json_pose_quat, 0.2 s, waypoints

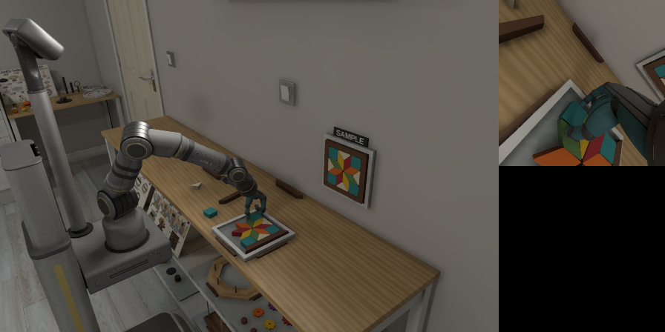R 459 -197 34, -18 -1 -98, 98 0 -18, 28, tips 13 11 104, 13 67 105, 6 37 61. Base. Camera -152 -1101 764, 50 75 -44, 82 -57 -5
{"arm": {"position": [0.459, -0.197, 0.034], "rotation": [0.060, -0.704, -0.704, 0.069], "gripper": 0.028, "thumb": [0.013, 0.011, 0.104], "index": [0.013, 0.067, 0.105], "middle": [0.006, 0.037, 0.061]}, "base": [0.000, 0.000, 0.000]}

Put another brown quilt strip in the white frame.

{"arm": {"position": [0.461, -0.197, 0.037], "gripper": 0.022, "thumb": [0.013, 0.016, 0.104], "index": [0.013, 0.062, 0.105], "middle": [0.005, 0.037, 0.062]}}
